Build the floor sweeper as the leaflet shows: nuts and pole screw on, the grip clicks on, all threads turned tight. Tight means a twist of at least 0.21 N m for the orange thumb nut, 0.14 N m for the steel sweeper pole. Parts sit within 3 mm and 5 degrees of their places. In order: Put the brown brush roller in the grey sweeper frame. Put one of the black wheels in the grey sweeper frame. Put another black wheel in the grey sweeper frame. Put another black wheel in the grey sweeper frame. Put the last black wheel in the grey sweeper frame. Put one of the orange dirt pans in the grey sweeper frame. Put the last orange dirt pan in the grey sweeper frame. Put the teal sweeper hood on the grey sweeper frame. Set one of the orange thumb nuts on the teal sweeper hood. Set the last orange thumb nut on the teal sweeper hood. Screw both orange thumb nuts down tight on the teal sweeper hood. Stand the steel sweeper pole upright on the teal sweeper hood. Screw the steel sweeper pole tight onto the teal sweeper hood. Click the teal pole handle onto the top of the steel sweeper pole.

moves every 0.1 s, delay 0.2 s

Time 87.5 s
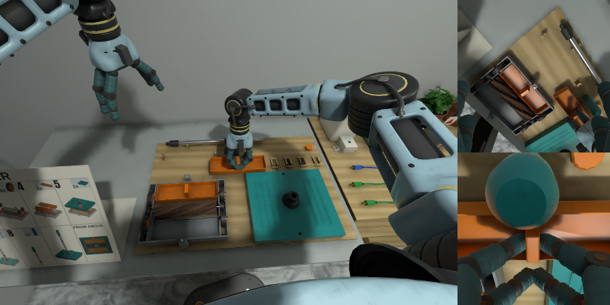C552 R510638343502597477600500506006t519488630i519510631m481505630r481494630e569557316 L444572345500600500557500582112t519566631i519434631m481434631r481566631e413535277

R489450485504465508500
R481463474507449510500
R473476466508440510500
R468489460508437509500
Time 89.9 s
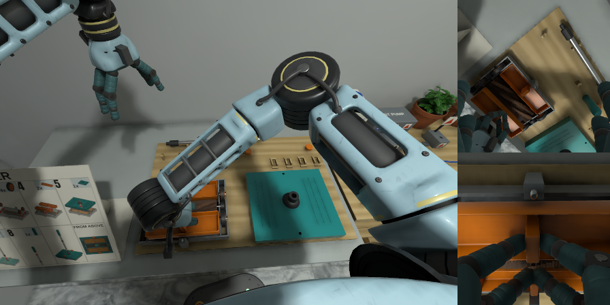C552 R469634294499597524400500493006t519488630i519510631m481505630r481494630e531548312 L444572345500600500557500582112t519566631i519434631m481434631r481566631e413535277

R500504499
R500511499499500501500
R500517499
R501518499
R501517499
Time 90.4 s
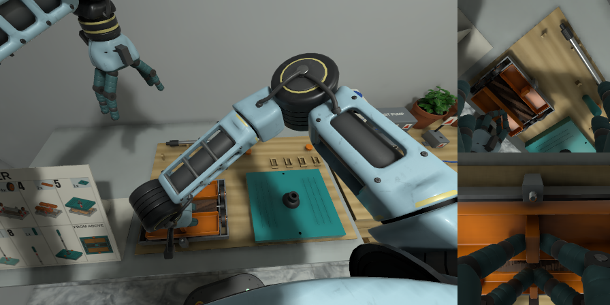C552 R469635294498597524400499493006t519488630i519510631m481505630r481494630e531549312 L444572345500600500557500582112t519566631i519434631m481434631r481566631e413535277

R501512500t500513495i500478488
R501508499
hold
hold
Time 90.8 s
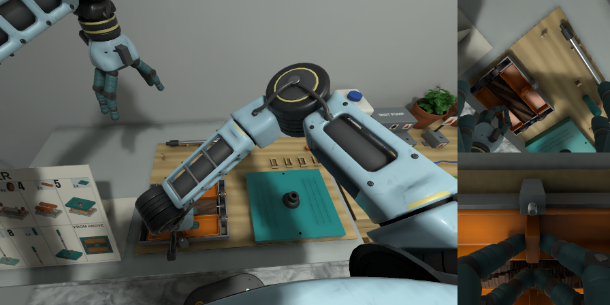C552 R469641294498597523400499493006t519488630i519510631m481505630r481494630e530552312 L444572345500600500557500582112t519566631i519434631m481434631r481566631e413535277

hold
R501499500t500510496i500483491m500485492r500515492
R501498500t500503499i500494498m500495498r500505498
Rt500499500i500501500m500501500r500499500
R501497499t500497500i500503500m500503500r500497500
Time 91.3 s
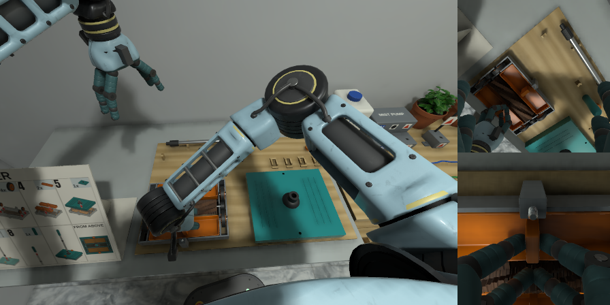C552 R469642294498597523400499493006t519488630i519510631m481505630r481494630e530553312 L444572345500600500557500582112t519566631i519434631m481434631r481566631e413535277

R500493499t500495500i500505500m500505500r500495500
R502488499500501501500t500482499i500517499m500520500r500481500
R508483501499504501500t500481500i500519500m500523501r500477501
R518480503498509502500t500487500m500520500
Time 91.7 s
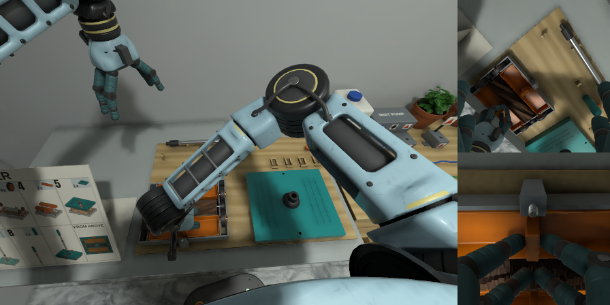C552 R469641294497597523400499493012t519485631i519513631m481508630r481491630e530552312 L444572345500600500557500582112t519566631i519434631m481434631r481566631e413535277

R533481508497514502500
R547485511496518503500r500495500
R559489514495521503500
R566491515494522503500m500501500
